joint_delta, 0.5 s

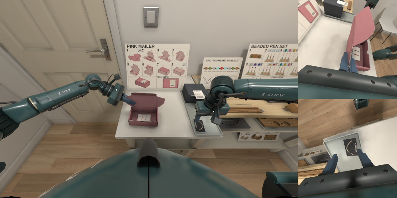R joints 105 59 -119 124 -98 79 -112, 370 -271 60, 2 -14 -99, 7 99 -14, 61. L joints 63 48 -74 94 -60 57 -65, 466 84 82, -6 -81 -59, -100 6 3, 2. Torso joints 347. Base. Head 0 46. Camera 110 0 476, 70 0 -72, 0 -100 0

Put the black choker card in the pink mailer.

R454440478456483516552500 L499499499498499499499498 T501 B500500500
